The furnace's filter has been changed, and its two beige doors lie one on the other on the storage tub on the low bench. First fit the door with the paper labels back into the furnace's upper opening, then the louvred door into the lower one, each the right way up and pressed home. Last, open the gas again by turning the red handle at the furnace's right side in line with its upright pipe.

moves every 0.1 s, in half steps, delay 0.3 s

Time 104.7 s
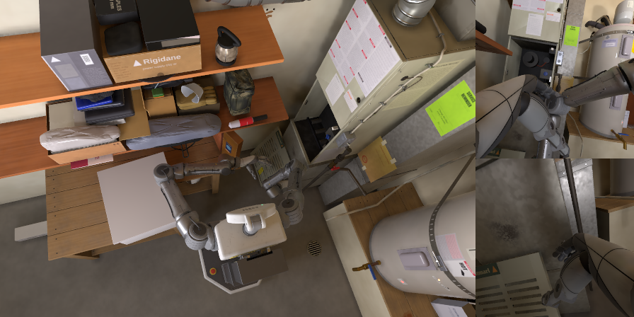C567 R631991424504560580600493500080t511502634i525599636m506599635r488600631e622885396 L568873387575550457434549443104t509510633i525388635m506387635r489387631e431852368

hold
hold
hold
hold
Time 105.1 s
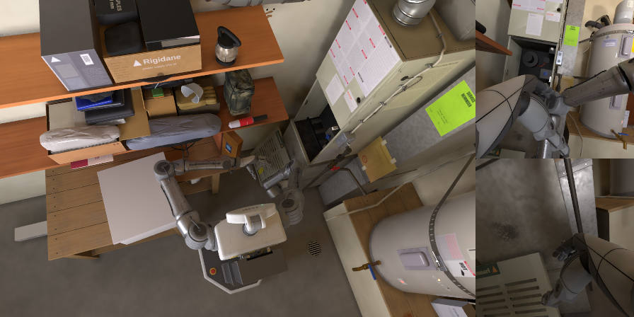C567 R631991424504560580600493500080t511502634i525599636m506599635r488600631e622885396 L568873386575550457434549443104t509510633i525388635m506387635r489387631e432845370

R499502498 L499502496
R499512498e497516500 L499512496e501516502
R499528498e498532501 L498528497e501532502
R502542499e500546500 L499544498e500550500
R500550500e498552497 L499550498e502558499
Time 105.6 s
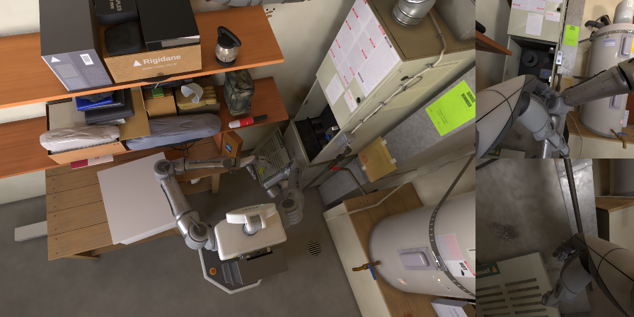C567 R631991424504560580600493500080t511502634i525599636m506599635r488600631e622885396 L568874386575550456434549443104t509510633i525388635m506387635r489387631e432844371

R500552500e495554494 L499552498e502560499
R499544498e498548497 L498546497e502552499
R500534497e501540502 L499536496e500544500
R500522500e503528508 L500524497e501532502
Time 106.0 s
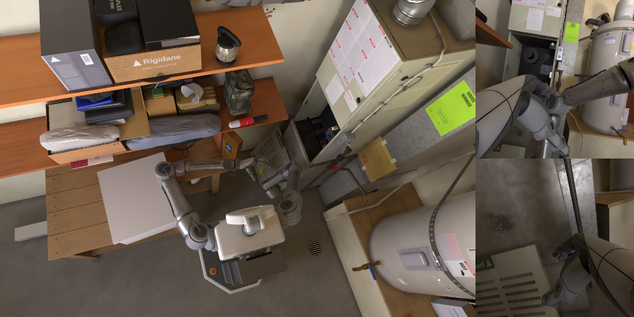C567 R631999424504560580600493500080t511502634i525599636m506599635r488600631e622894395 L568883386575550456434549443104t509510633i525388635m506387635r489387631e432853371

R500508500 Le501516502
hold
hold
hold
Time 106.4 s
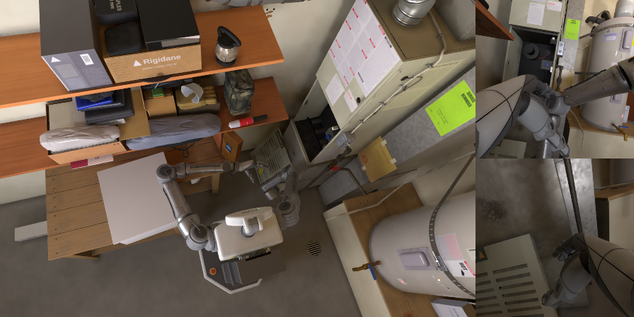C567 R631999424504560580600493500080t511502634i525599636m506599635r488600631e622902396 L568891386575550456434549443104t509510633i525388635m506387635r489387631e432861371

hold
hold
hold
hold
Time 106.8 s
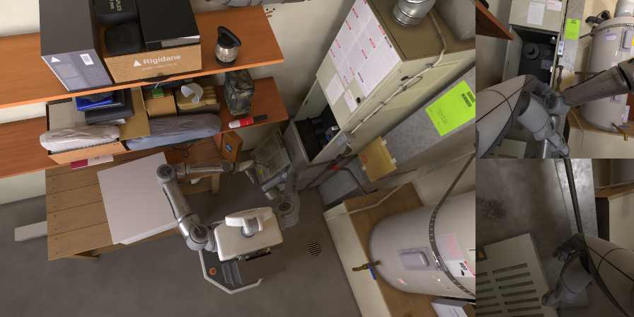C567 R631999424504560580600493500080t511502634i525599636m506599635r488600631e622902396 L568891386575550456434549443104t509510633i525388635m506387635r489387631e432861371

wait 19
R501514512
R504532525500502500500
R506542534
R504542538500502500500
R501534537
R498522537
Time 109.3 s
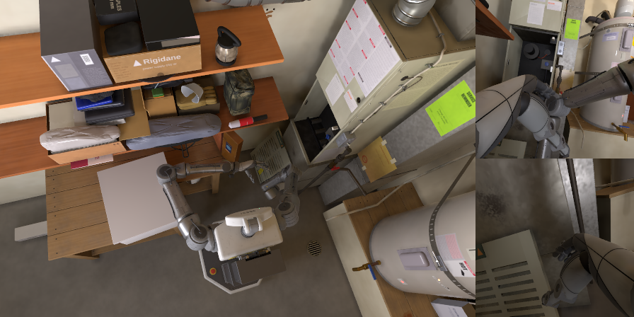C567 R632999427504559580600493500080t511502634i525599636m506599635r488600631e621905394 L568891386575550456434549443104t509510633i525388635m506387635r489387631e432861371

R496510534
R491502530
R491496530
R489494531
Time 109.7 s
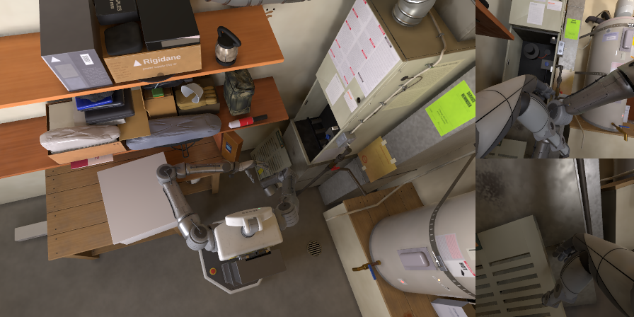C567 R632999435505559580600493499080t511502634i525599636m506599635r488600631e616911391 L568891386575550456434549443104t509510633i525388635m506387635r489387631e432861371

R482492526500500500500
R474486518i501494501
R466480509
R460478501i502491501
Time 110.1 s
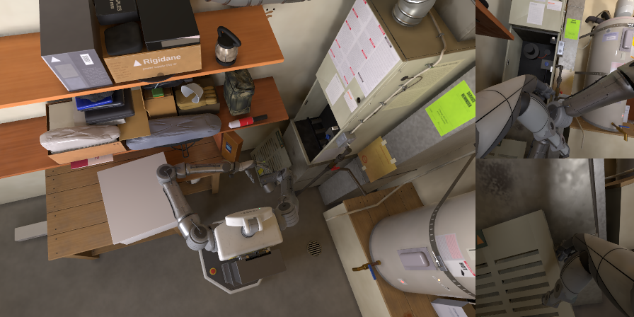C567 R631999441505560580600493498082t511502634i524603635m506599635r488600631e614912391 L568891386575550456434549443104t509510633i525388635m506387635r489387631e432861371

R459476499i502490501
R460474498i502490501
R463468498499496498500i502492501
R469462496496496498500i501494501
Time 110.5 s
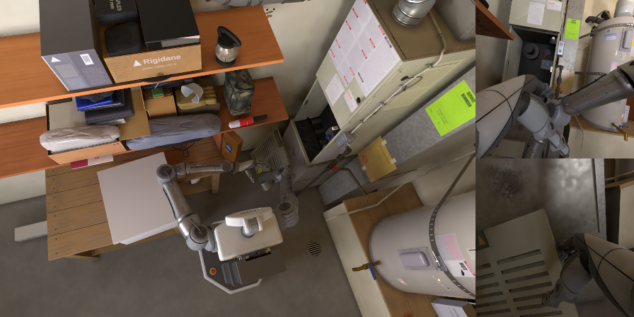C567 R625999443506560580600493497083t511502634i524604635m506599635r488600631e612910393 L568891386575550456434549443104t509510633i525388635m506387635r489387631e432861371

R476454498493494501500i500498501
R486448498488494501500i499503500
R493442501486492501500i499505500
R497440502486492501500 L498498497
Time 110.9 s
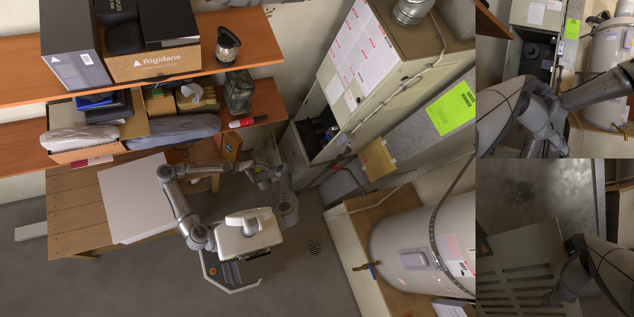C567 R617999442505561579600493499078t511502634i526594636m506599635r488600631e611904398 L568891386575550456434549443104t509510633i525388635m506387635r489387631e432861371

R498438504486492501500i500503500
R495440506486492501500
R492450519486492501500i500501499
R489462534486492501500
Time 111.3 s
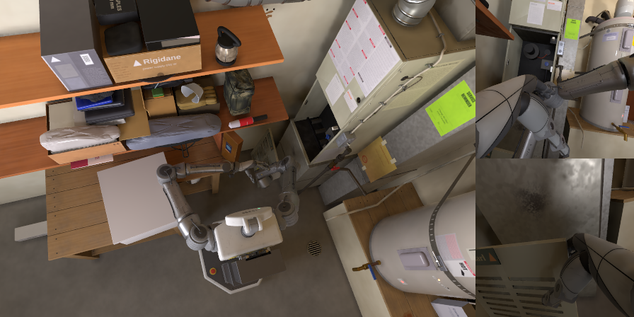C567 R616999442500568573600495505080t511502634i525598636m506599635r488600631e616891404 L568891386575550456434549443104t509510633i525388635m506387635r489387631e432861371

R484474548488492501500i500498500
R482486555490494503500
R483492556491496505500
R481490558492494503500e482486509
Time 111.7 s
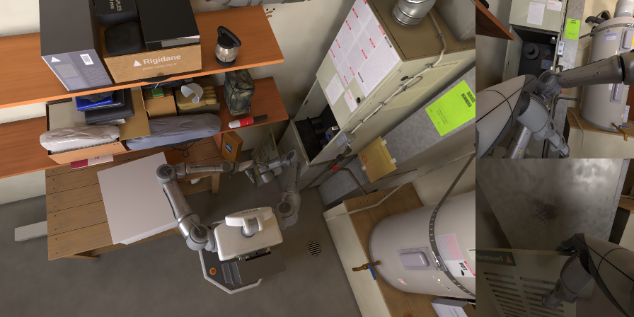C567 R614991446496575565599496511081t511502634i525600635m506599635r488600631e621878408 L568891386575550456434549443104t509510633i525388635m506387635r489387631e432861371

R483490556492494503500
R480492556492494503500
R480492556492494503500
R482492555492494503500
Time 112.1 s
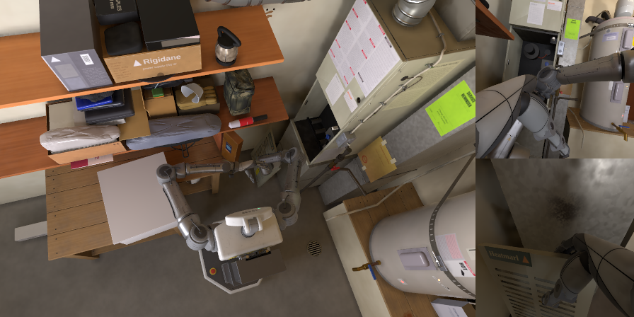C567 R610989458491580560599500515081t511502634i525600635m506599635r488600631e619873410 L568891386575550456434549443104t509510633i525388635m506387635r489387631e432861371

R484492548492496503500i500498500
R487492538494496502500
R492492522
Ri501499501
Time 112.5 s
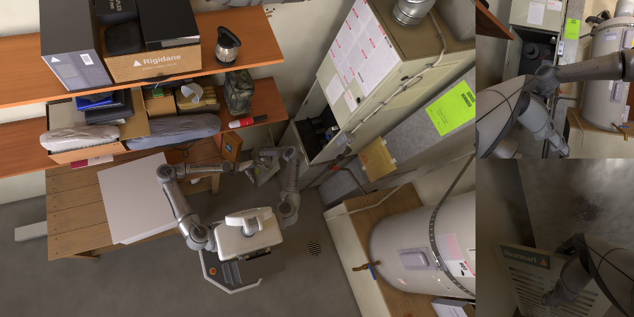C567 R606989470487583555598503519081t511502634i525600635m506599635r488600631e616872411 L568891386575550456434549443104t509510633i525388635m506387635r489387631e432861371

hold
hold
Ri500499500
hold
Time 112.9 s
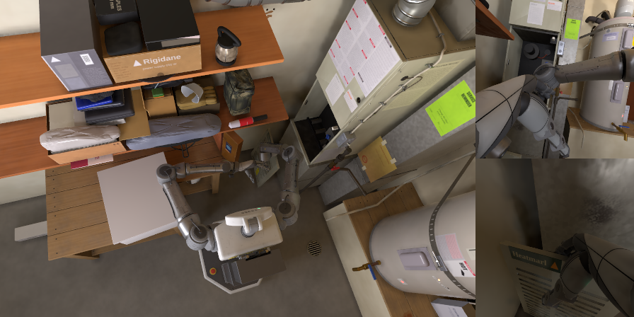C567 R604988475485584552598505521080t511502634i525599636m506599635r488600631e615872411 L568891386575550456434549443104t509510633i525388635m506387635r489387631e432861371

hold
R500498497
hold
hold
Ri500500499
hold
hold
Ri499500500
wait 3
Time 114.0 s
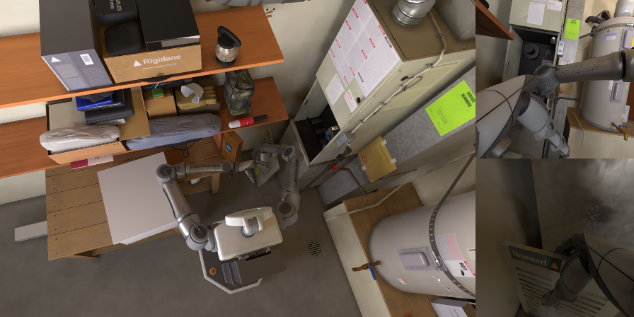C567 R604988475485584552598505521081t511502634i525600635m506599635r488600631e615872411 L568891386575550456434549443104t509510633i525388635m506387635r489387631e432861371

Ri500498501
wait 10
Ri501499500
hold
hold
hold
hold
Ri499500499
Rt500501500i499501500m500498500r500498500
R498498497501498502500t501504500m500495500r500495500
R499498496501496502500r500495500
R499500496501496502500t501504500m500495500r500495500
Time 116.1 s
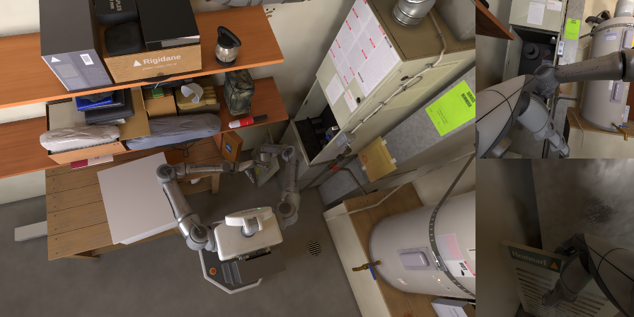C567 R604988475485584552598505521080t511502634i525599635m506599635r488600631e615872411 L568891386575550456434549443104t509510633i525388635m506387635r489387631e432861371

R500498497500496500500t501504500i501500500m500495500r500495500
R499498496498496501500t501504500i501500500m500495500r500495500
R499498496500496503500t501504500i500501500m500495500r500495500
R499500496501494502500t501504500i499500500m500495500r500495500
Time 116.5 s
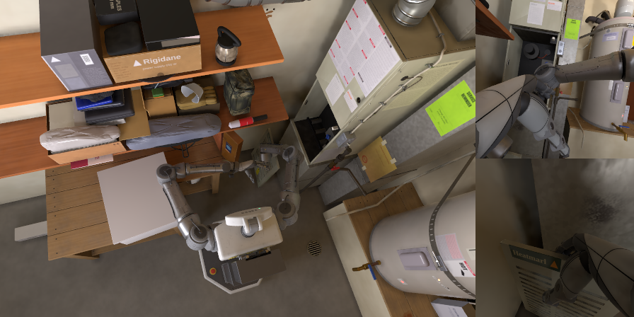C567 R604988475483584552597506523075t511506634i525600635m506594635r488594631e616872411 L568891386575550456434549443104t509510633i525388635m506387635r489387631e432861371

R499500496t501504500m500495500r500495500
R499500496501496502500t501504500m500495500r500495500
R498498497501496502500t501504500m500495500r500495500
R499498496501496502500t501504500m501500500r500495500
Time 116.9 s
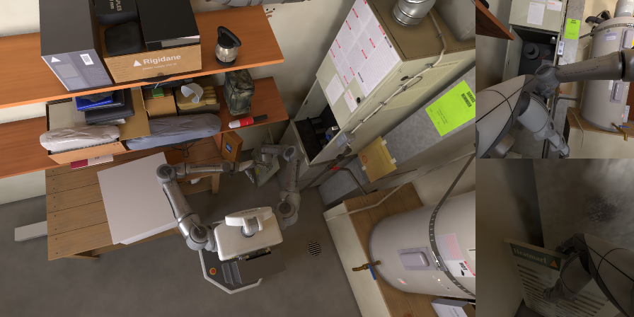C567 R604989474480584551596507526067t512511634i525602635m506587636r489588631e617871411 L568891386575550456434549443104t509510633i525388635m506387635r489387631e432861371

R499498496501496502500t501504500r500495500
R499500496498494501500t501504500m500502500r500495500
R498500494r500499500
R499498496501498502500t500503500r500501500
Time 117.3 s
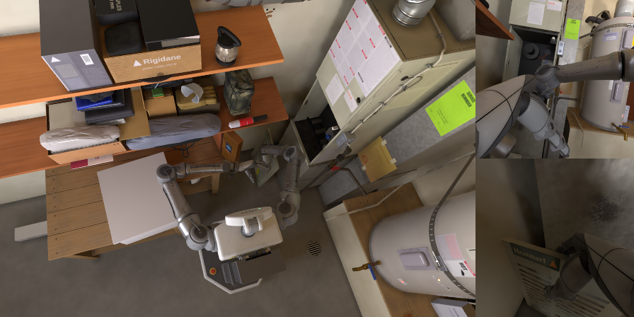C567 R604989474478583551595508529060t513516634i524601635m506583636r489581631e618871411 L568891386575550456434549443104t509510633i525388635m506387635r489387631e432861371

Rt500503500r500502500
hold
Rt500503500
hold
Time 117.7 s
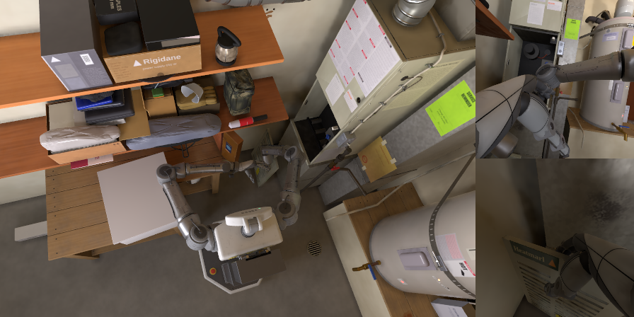C567 R603989473476583550594509532056t514520634i524601635m506584636r489579631e619871410 L568891386575550456434549443104t509510633i525388635m506387635r489387631e432861371

Rt500502500
Rt500502500
Rt500502500
Rt500502500
Rt500502500
Rt500502500
Rt500502500
Rt500502500
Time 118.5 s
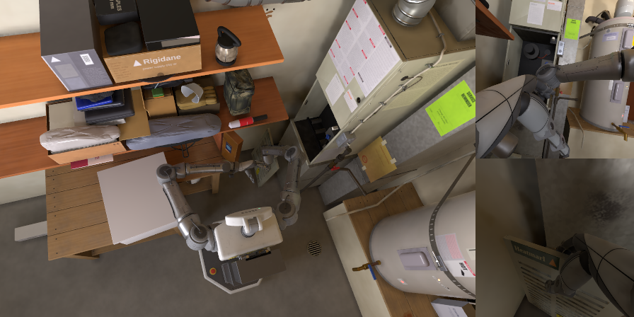C567 R603989473475583550594509532050t515526634i524601635m506584636r489581631e619871410 L568891386575550456434549443104t509510633i525388635m506387635r489387631e432861371

Rt500502500
Rt500502500
Rt500502500
hold
Rt500502500
hold
Rt500502500
hold
Rt500502500
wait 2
Rt500501500
hold
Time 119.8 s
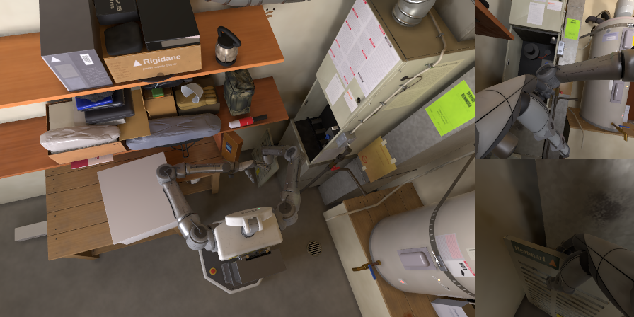C567 R603989473475583551594509532044t516533634i524601635m506584636r489581631e619871410 L568891386575550456434549443104t509510633i525388635m506387635r489387631e432861371

hold
Rt500501500
hold
hold
hold
Rt500501500
hold
hold
Rt500501500
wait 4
Rt500501501
hold
Rt500502500
Rt501504500
hold
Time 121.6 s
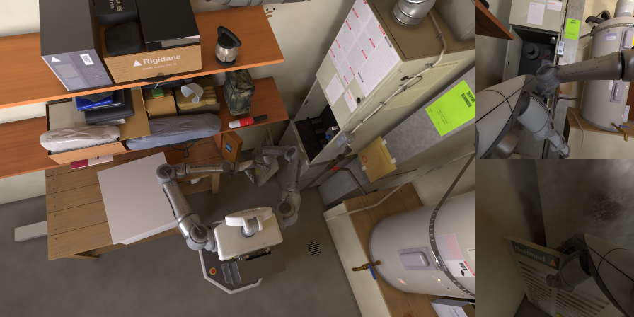C567 R603989473475583551594509532040t516536634i524601635m506584636r489581631e619871410 L568891386575550456434549443104t509510633i525388635m506387635r489387631e432861371

Rt501503500
Rt501504500
hold
Rt501503500
